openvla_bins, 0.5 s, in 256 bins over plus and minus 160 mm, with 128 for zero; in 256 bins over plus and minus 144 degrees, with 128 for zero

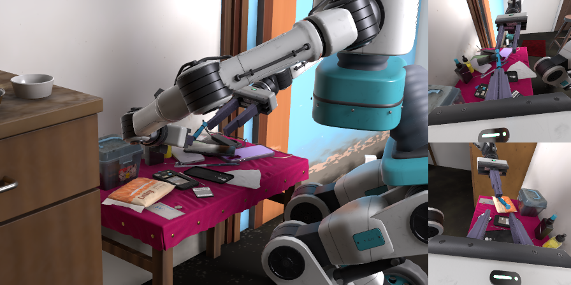R 14 -40 1878, -66 56 -50, -71 -26 65, 51. L -67 -7 1787, 40 10 91, 90 16 -41, 1. Base. Camera 706, 2 -95 -32

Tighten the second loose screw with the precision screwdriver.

107 112 131 124 113 125 101 128 128 128 128 128 128 0 128 128 128
